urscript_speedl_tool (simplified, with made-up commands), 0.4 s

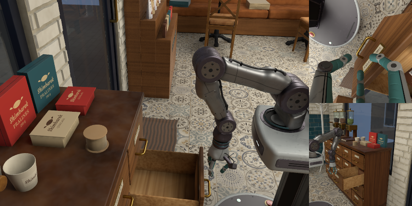R 234 780 764, -4 100 0, -99 -4 14, 40, tips 0 -27 123, 23 14 123, -23 14 123. Camera 1447, 0 53 85, 100 0 0

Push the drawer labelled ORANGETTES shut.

speedl(in_tool([-0.001, 0.035, 0.064, -0.41, 0.06, 0.02]), a=5)
rq_move(168)
set_thumb([0.000, 0.000, 0.000])
set_index([0.000, 0.000, 0.000])
set_middle([0.000, 0.000, 0.000])
